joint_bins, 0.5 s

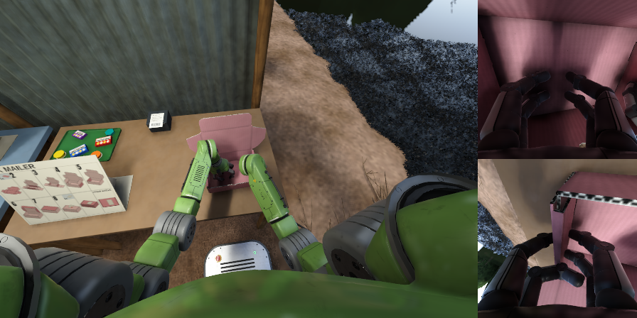R joints -17 -19 34 84 129 94 73, 509 -162 56, 44 -25 -86, -6 95 -31, 9, tips 19 0 140, 18 25 149, -18 17 146, -18 23 96. L joints -18 -2 42 51 160 104 -103, 495 4 21, 0 -24 -97, 4 -97 24, 23, tips 19 20 147, 18 -19 146, -18 -20 146, -18 20 146. Torso joints 765. Base. Camera 99 -9 817, 52 -7 -85, -14 -99 0

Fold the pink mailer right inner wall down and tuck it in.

128 132 124 123 130 122 133 0 128 128 128 128 127 128 128 127 128 128 126 131 128 129 127 127 128 127 128 51 128 128 128 128 127 128 128 128 128 128 128 128 128 128 128 128
